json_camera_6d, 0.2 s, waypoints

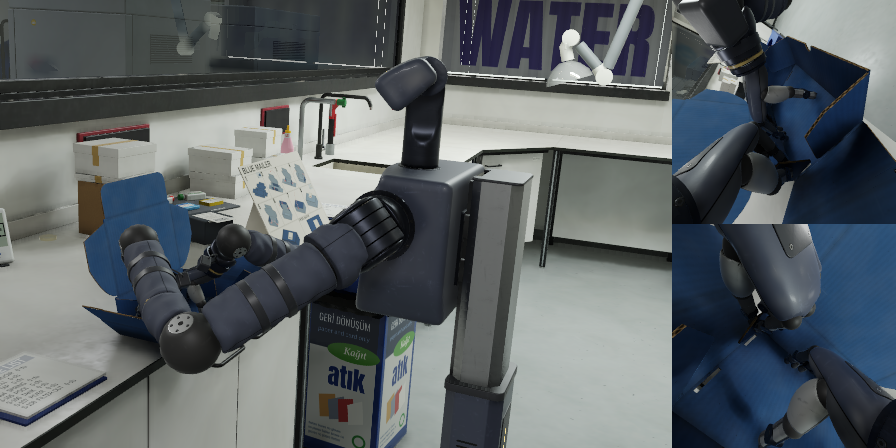R -336 211 1643, -9 97 24, -96 -15 25, 96, tips 15 -12 123, 21 105 124, 4 107 125, -12 107 121, -28 104 102. L -398 185 1558, -42 83 35, -35 21 -91, 0, tips 13 -39 124, 17 -50 125, 6 -45 63, -10 -42 56, -22 -42 51. Base. Camera 622, 6 -97 -23
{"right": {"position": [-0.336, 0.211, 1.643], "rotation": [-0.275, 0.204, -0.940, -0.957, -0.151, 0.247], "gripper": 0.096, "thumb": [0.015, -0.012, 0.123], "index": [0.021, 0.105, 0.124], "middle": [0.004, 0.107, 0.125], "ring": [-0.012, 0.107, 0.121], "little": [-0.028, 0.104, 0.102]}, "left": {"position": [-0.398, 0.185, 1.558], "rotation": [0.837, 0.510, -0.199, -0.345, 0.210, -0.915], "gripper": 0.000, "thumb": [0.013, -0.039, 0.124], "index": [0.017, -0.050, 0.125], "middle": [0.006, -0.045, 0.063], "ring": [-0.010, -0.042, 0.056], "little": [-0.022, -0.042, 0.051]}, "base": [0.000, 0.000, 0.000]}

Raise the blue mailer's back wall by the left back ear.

{"right": {"position": [-0.337, 0.226, 1.648], "rotation": [-0.274, 0.206, -0.940, -0.960, -0.119, 0.254], "gripper": 0.088, "thumb": [0.017, -0.007, 0.124], "index": [0.021, 0.105, 0.124], "middle": [0.005, 0.105, 0.126], "ring": [-0.012, 0.106, 0.122], "little": [-0.029, 0.104, 0.102]}, "left": {"position": [-0.393, 0.200, 1.559], "rotation": [0.829, 0.525, -0.193, -0.345, 0.210, -0.915], "gripper": 0.001, "thumb": [0.020, -0.071, 0.107], "index": [0.024, -0.018, 0.107], "middle": [0.006, -0.045, 0.063], "ring": [-0.011, -0.041, 0.057], "little": [-0.021, -0.041, 0.052]}, "base": [0.000, 0.000, 0.000]}
